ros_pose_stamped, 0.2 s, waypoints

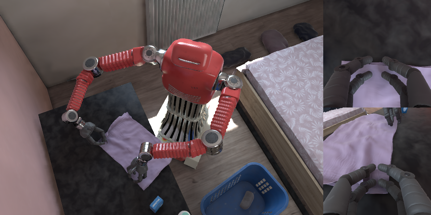R 577 -311 769, 3 79 -61, 100 -4 0, 3, tips 19 -9 147, 18 9 146, -18 9 146, -18 -10 146. L 678 -45 766, 40 -13 -91, -32 -95 0, 19, tips 18 18 146, 18 -18 147, -18 -18 146, -18 17 146. Camera 992 244 2355, -43 -19 -88, -43 90 2
right_pose: {position: {x: 0.5774, y: -0.3114, z: 0.7685}, orientation: {x: -0.650, y: -0.620, z: -0.316, w: 0.305}}
right_gripper: {position: 0.0028}
right_thumb: {thumb_x: 0.0186, thumb_y: -0.0094, thumb_z: 0.1465}
right_index: {index_x: 0.0184, index_y: 0.0094, index_z: 0.1463}
right_middle: {middle_x: -0.0184, middle_y: 0.0088, middle_z: 0.1465}
right_ring: {ring_x: -0.0184, ring_y: -0.0097, ring_z: 0.1462}
left_pose: {position: {x: 0.6785, y: -0.0451, z: 0.7657}, orientation: {x: 0.964, y: -0.157, z: 0.214, w: 0.034}}
left_gripper: {position: 0.0192}
left_thumb: {thumb_x: 0.0183, thumb_y: 0.0176, thumb_z: 0.1462}
left_index: {index_x: 0.0184, index_y: -0.0176, index_z: 0.1466}
left_middle: {middle_x: -0.0184, middle_y: -0.0178, middle_z: 0.1464}
left_ring: {ring_x: -0.0184, ring_y: 0.0175, ring_z: 0.1464}

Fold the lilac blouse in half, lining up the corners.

right_pose: {position: {x: 0.5770, y: -0.3113, z: 0.7669}, orientation: {x: -0.650, y: -0.621, z: -0.315, w: 0.306}}
right_gripper: {position: 0.0025}
right_thumb: {thumb_x: 0.0186, thumb_y: -0.0093, thumb_z: 0.1465}
right_index: {index_x: 0.0184, index_y: 0.0091, index_z: 0.1465}
right_middle: {middle_x: -0.0184, middle_y: 0.0098, middle_z: 0.1462}
right_ring: {ring_x: -0.0184, ring_y: -0.0106, ring_z: 0.1472}
left_pose: {position: {x: 0.6781, y: -0.0446, z: 0.7640}, orientation: {x: 0.964, y: -0.157, z: 0.214, w: 0.034}}
left_gripper: {position: 0.0195}
left_thumb: {thumb_x: 0.0183, thumb_y: 0.0178, thumb_z: 0.1462}
left_index: {index_x: 0.0184, index_y: -0.0179, index_z: 0.1467}
left_middle: {middle_x: -0.0184, middle_y: -0.0177, middle_z: 0.1466}
left_ring: {ring_x: -0.0184, ring_y: 0.0178, ring_z: 0.1465}
